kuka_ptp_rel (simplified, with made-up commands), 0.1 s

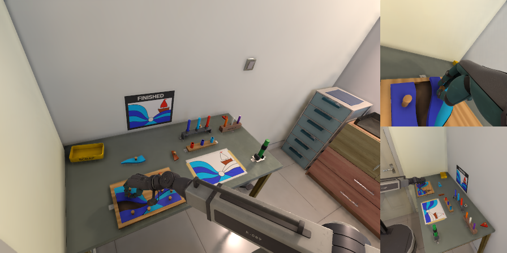R joints -45 73 74 50 -27 -50, 470 545 52, 2 37 -93, 47 82 34, 7, tips 15 36 122, 23 57 121, 6 59 123, -8 29 69, -17 31 61. Torso joints 640. Base. Camera -16 466 851, 75 -22 -62, -18 -97 14

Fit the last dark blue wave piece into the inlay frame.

PTP_REL {A1 0.02, A2 -0.11, A3 0.3, A4 0.19, A5 0.05, A6 -0.22}
GRIP(0.0)
